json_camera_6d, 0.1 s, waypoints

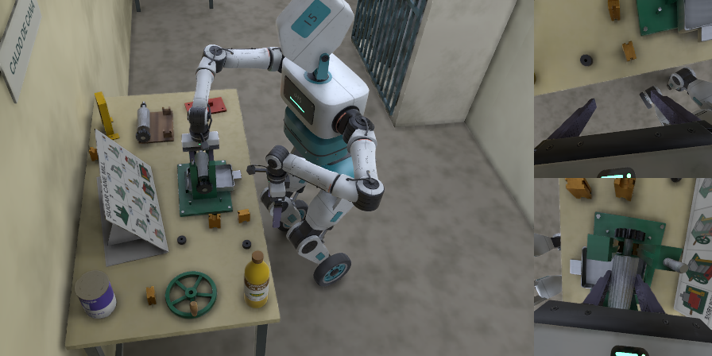R -243 -34 1861, -4 68 73, -99 9 -14, 53. L 25 109 1746, -4 67 74, -10 -74 67, 128. Base. Camera 2251, 4 -68 -73
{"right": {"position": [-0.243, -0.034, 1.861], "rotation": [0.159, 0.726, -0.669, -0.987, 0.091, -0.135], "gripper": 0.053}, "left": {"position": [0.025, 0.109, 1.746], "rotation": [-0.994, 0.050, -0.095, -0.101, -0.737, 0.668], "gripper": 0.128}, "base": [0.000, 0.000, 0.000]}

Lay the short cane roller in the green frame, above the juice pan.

{"right": {"position": [-0.242, -0.032, 1.864], "rotation": [0.158, 0.733, -0.662, -0.987, 0.091, -0.136], "gripper": 0.046}, "left": {"position": [0.026, 0.108, 1.746], "rotation": [-0.994, 0.049, -0.095, -0.101, -0.737, 0.669], "gripper": 0.128}, "base": [0.000, 0.000, 0.000]}
